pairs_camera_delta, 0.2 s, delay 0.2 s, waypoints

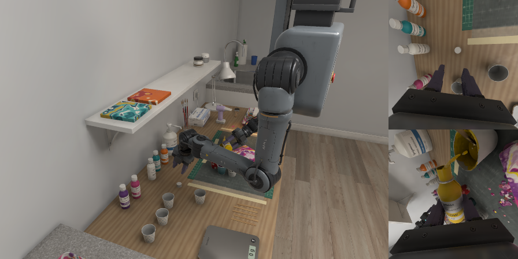R 194 98 1510, -81 58 -11, 51 78 37, 42. L -71 185 1231, -23 71 67, 79 53 -30, 42. Base. Camera 888, 0 -89 -46

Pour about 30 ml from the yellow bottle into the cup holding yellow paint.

R: position x=-1 y=-2 z=+0 rotation rx=-1.5 ry=+0.2 rz=-0.4 grip=-3 | L: position x=+0 y=-1 z=+0 rotation rx=-0.5 ry=+0.0 rz=-0.4 | base forward=+0 left=+0 turn_left=+0.0
